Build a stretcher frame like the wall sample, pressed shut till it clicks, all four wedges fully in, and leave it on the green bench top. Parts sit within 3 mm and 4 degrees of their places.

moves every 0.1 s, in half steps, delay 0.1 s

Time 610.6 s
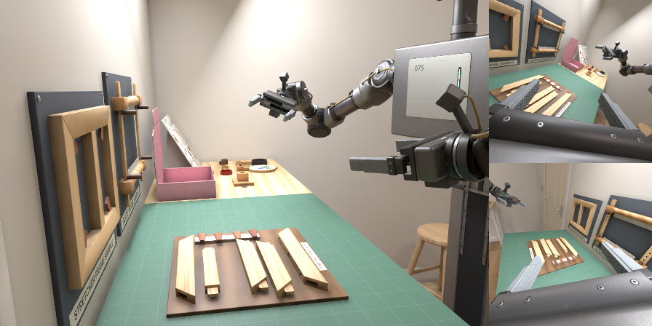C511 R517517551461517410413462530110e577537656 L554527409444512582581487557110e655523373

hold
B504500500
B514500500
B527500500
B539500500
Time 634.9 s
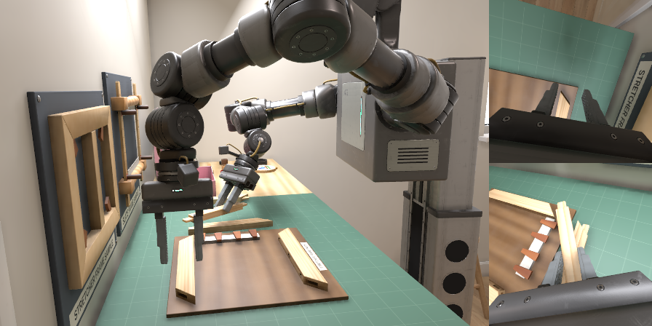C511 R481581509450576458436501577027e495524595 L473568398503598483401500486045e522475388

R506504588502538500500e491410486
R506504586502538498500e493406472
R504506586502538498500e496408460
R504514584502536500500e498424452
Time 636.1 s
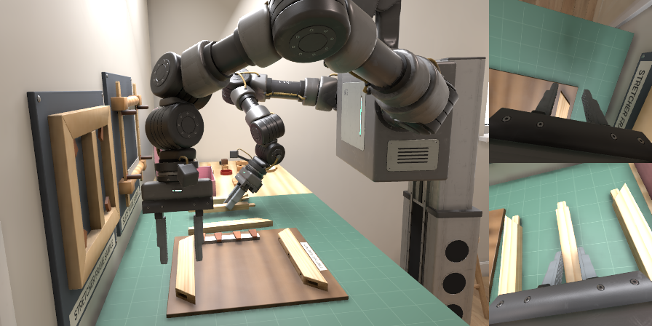C511 R483590540437576485477500597027e493497583 L473568398503598483401500486045e522475388

R498510500
R498518500
R498518500
R500512500
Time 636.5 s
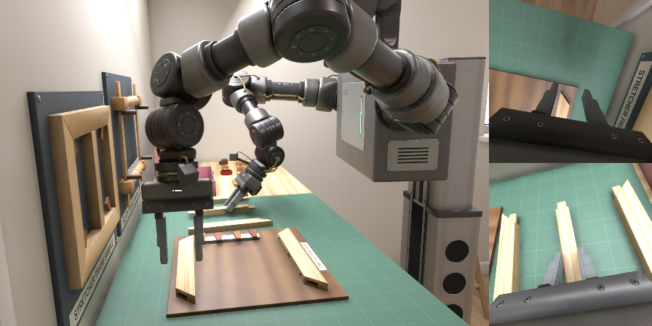C511 R483592540437576485477500597027e492499584 L473568398503598483401500486045e522475388

R500506500
R500504500500500498510
hold
hold
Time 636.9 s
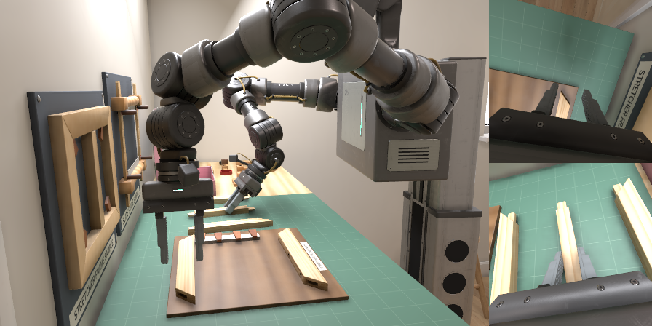C511 R483593540437576485477500597032e492501585 L473568398503598483401500486045e522475388

hold
hold
hold
hold
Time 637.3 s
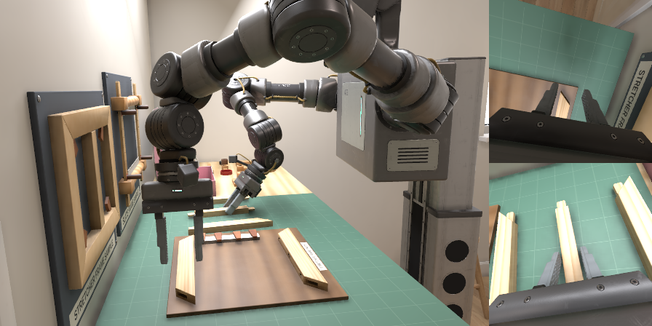C511 R483593540437576485477500597037e492501586 L473568398503598483401500486045e522475388

R504476500 L498500510500500500505
R508450498500500500513 L497502522
R515436481500492502500e508428466 L497504530
R524438459500482500500e512428467 L496504536
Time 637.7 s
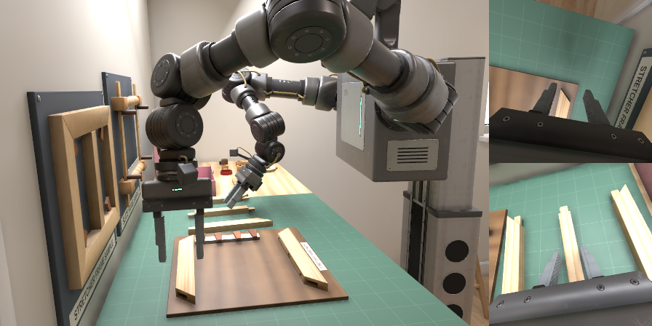C511 R484587539437576484476501597045e493496584 L472568401503598483401500486050e521475389

R531460439502472500500e507458472 L496504544
R534482426500466500500e501496482 L494506550
R534494420500464500500 L491506552
R534494420500462500500 L491506552
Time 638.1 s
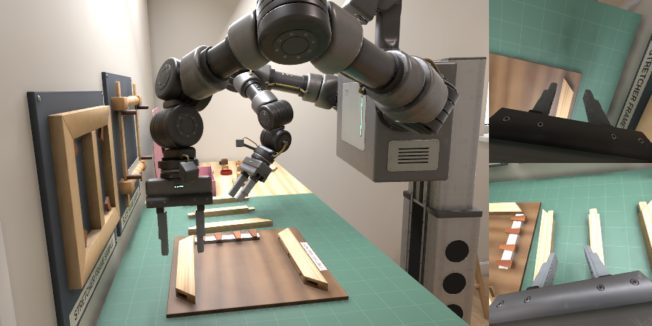C511 R491579526442576472456500590050e494487577 L471569410503598483401500486050e517475393

R536494418500462500500 L493506552
R536494420500464500500 L493506552
R538494420498464500500 L493506552
R536494422498464500500e494534498 L494506550
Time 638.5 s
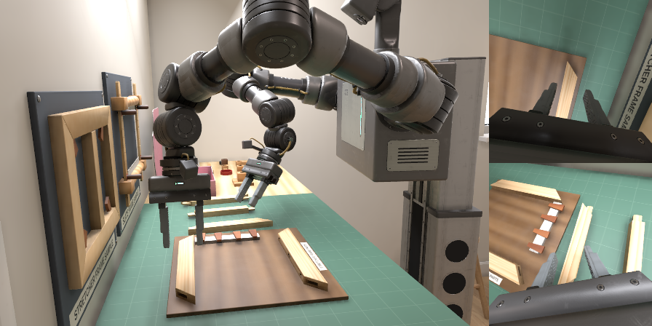C511 R498578508452576457433499575050e493492575 L469571422503598482401500486050e512476400

R536496422500462500500e496532496 L494506550
R538494422500462500500 L493506552e482500537
R540494420498462498500 L493506552e482500539
R538492420498464498500 L491506552e482502537
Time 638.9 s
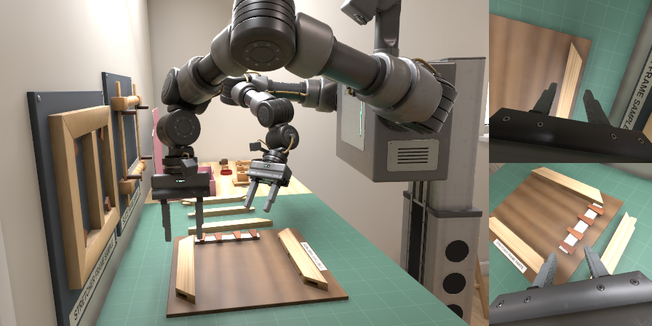C511 R506577491465576446416499553050e492499573 L468572433503598482401500486050e508477408

R538494422500464500500 L491506552e482506537
R538494424500464500500 L494506550e484506537
R538494422498462500500 L494506550e486504537
R540494424498462500500 L494506550
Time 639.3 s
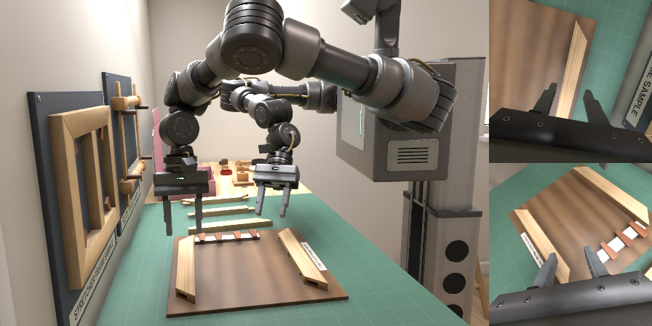C511 R514576474481577439404500529050e492504566 L466573443503598482401500486050e504478416

R540494426500464500500 L494506548
R538494426500464500500 L494506542
R535494430500466500500 L496504534
R533496438500470500500 L497502528
